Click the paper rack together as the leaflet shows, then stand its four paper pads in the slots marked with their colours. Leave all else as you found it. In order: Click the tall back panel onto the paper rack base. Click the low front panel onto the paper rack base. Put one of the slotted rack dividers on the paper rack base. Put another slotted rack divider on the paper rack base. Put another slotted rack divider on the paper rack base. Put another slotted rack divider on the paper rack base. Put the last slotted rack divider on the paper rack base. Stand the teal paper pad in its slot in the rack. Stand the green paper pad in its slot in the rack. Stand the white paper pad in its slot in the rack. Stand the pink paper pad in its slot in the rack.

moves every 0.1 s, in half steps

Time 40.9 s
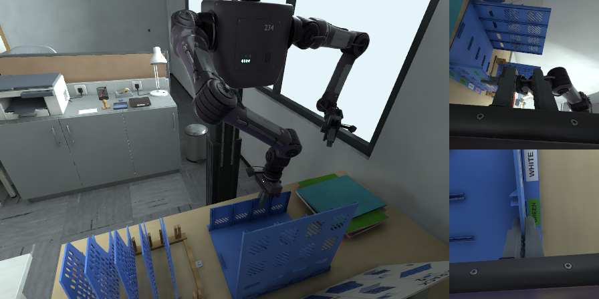C532 R543662413483598494467500594003e497553394 L615615456461514409494401487021e644529529

R497510501
R497514501
R497518501
R497522501
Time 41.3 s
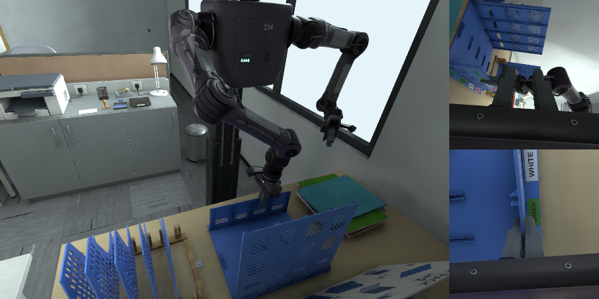C532 R543663413483598494467500594003e497553395 L614615457461514409494401487021e644529529

R497528501
R498500499
hold
hold
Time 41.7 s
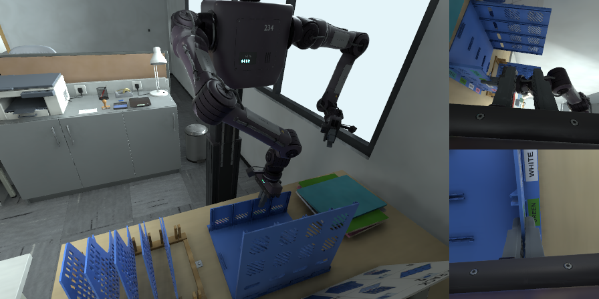C532 R543663413483598494467500594003e497554395 L615615456461514409494401487021e644530529

R497500501
hold
hold
R497500501500500500526
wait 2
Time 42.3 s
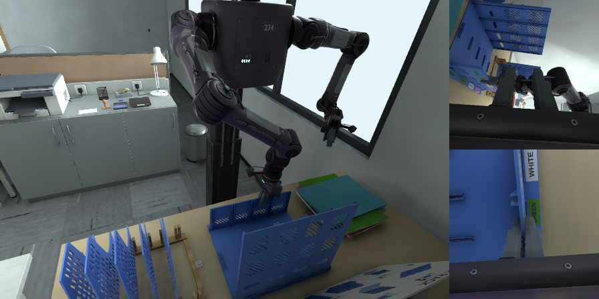C532 R543663413483598494467500594003e497554395 L615615456461514409494401487021e644529529

hold
hold
hold
hold
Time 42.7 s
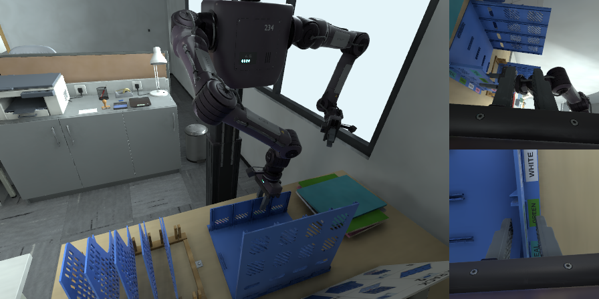C532 R543663413483598494467500594029e497554395 L615615456461514409494401487021e644529529

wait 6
R496500500
hold
hold
hold
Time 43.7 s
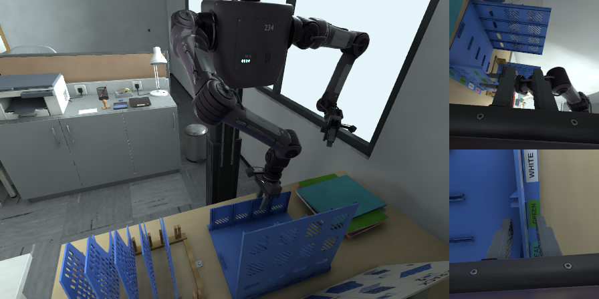C532 R542663413483598494467500594029e496554395 L615615456461514409494401487021e644529529

R501476503
R504454505
R507440504e506464485
R505436503500498500500e514450483
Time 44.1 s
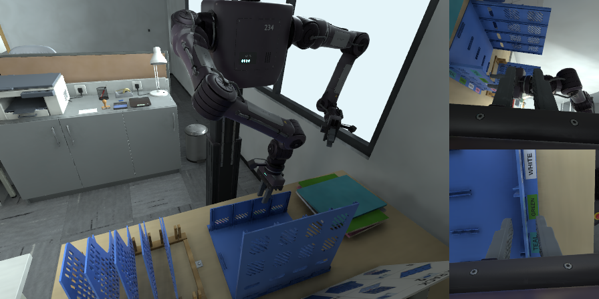C532 R544653413484598494467500594029e496549392 L615615456461514409494401487021e644529529

R492446493497492501500e505452482
R472462480495484502500e493452480
R447470464493470501500e480442475
R430470449490460501500e461440471
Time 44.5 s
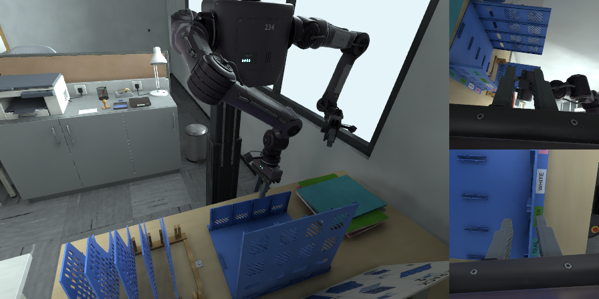C532 R537644407485598487451504587029e495537387 L615615456461514409494401487021e644529529

R420468442487456502500e444448473
R417466440486454504500e427456475
R415466439486452504500e417460484
R417466440486452504500e403462489
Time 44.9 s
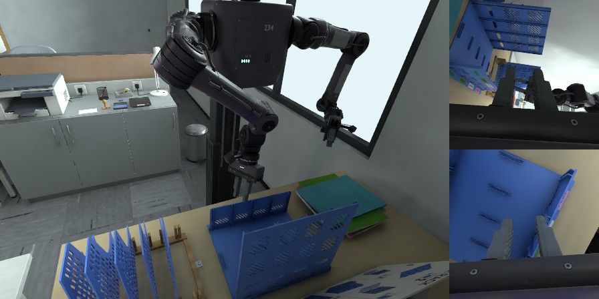C532 R519637394490595472424510564029e478527382 L615615456461514409494401487021e644529529

R420464439486454504500e376478500
R420466439485454506500e352496516
R415466439484452505500e336494539
R415464439483452506500e343478555
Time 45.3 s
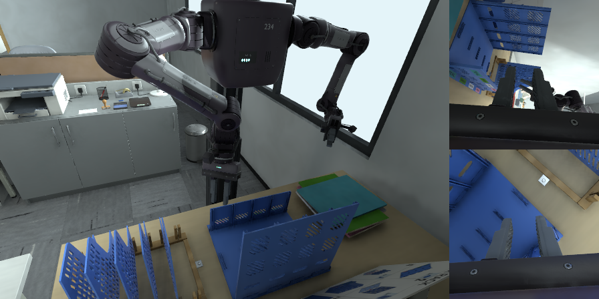C532 R501629380499591459406513532029e447523386 L615615456461514409494401487021e644529529

R422466443484454507500e359470568
R429466447484456507500e373470585
R432470450484458505500e377484605
R436470450484460505500e385508619
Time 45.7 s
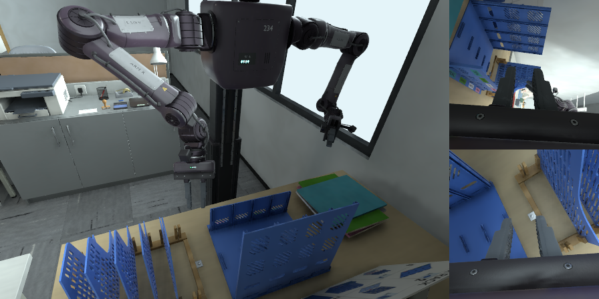C532 R487623369507587451401510503029e417517405 L614615456461514409494401487021e644529529

R437468449481460505500e402530635
R428468441478458506500e425530630
R429472442478458506500e453518604
R441476453483466506500e476500564
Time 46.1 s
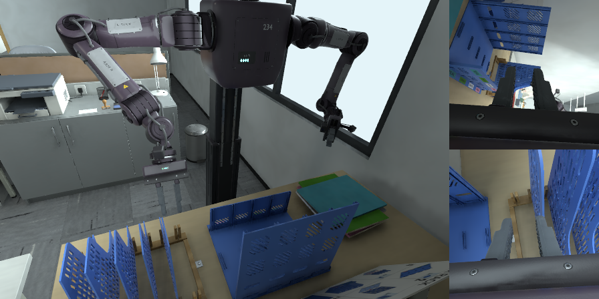C532 R473616357520580443404504472029e401523432 L614615456461514409494401487021e644529529

R462484470488478505500e489494533
R484490484493490501500
R497496496497496501500
hold
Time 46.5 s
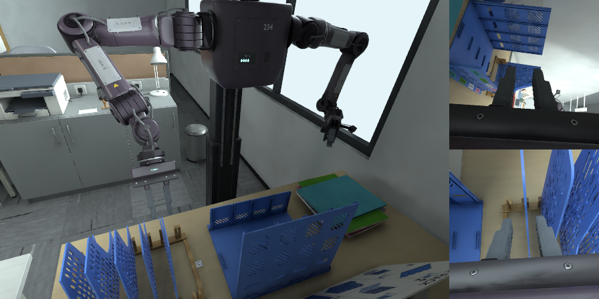C532 R468614353525577441408500461029e400522436 L615615456461514409494401487021e644529529

R500500504
R500504500
R505516491
R510530483
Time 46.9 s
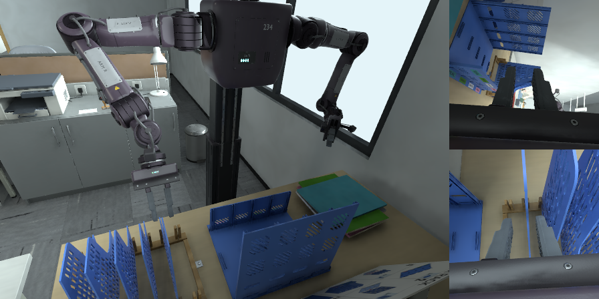C532 R468617351525577441408500461029e400522434 L614615456461514409494401487021e644529529

R513540473
R514542471
R513538473
R508528482e521508466
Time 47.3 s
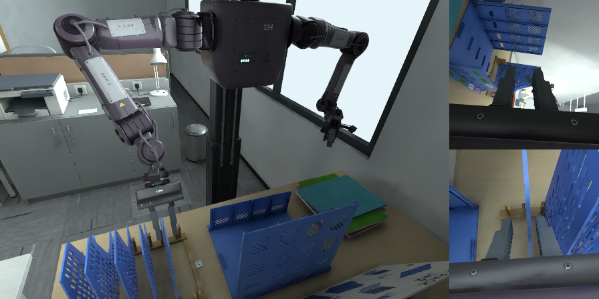C532 R472626345525577441408500461029e406522421 L615615456461514409494401487021e644529529

R504512493e510508487
hold
hold
R497498501498500499472
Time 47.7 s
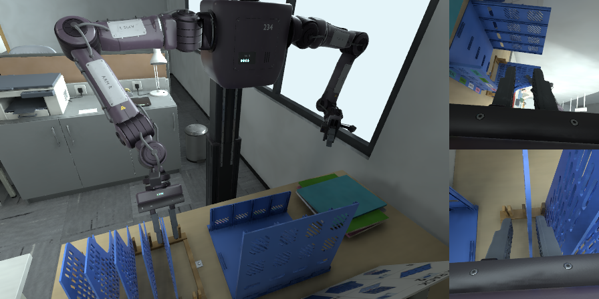C532 R472627344525577441408500461029e407523419 L614615456461514409494401487021e644529529

hold
hold
hold
hold
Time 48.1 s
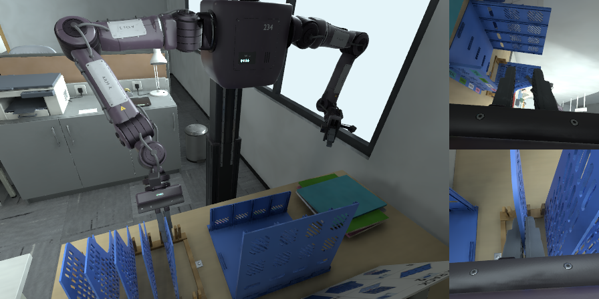C532 R472627344525577441408500461003e407523419 L614615456461514409494401487021e644529529

hold
R499492502
R499474502
R499456502
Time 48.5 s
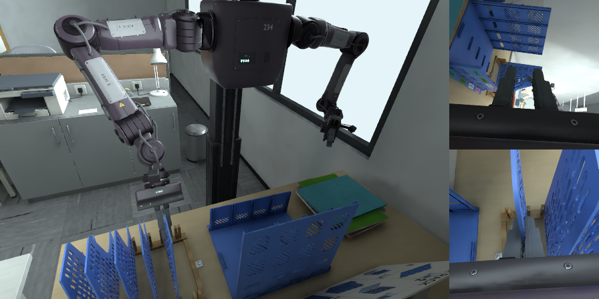C532 R472623344525577441408500461003e406523421 L614615456461514409494401487021e644529529

R501442503
R501438503
R499446502
R499462502500500500500
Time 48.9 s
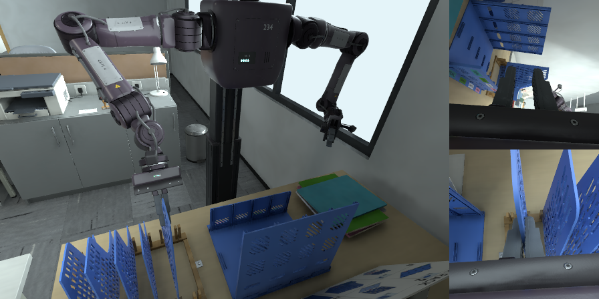C532 R472611344525577441408500461003e403521427 L614615456461514409494401487021e644529529

R500480500
hold
hold
hold
hold
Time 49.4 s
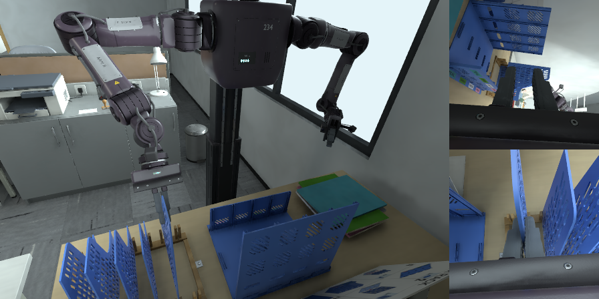C532 R472610344525577441408500462003e402521428 L614615456461514409494401487021e644529529

hold
R500498504
hold
hold
R515488511502500501500
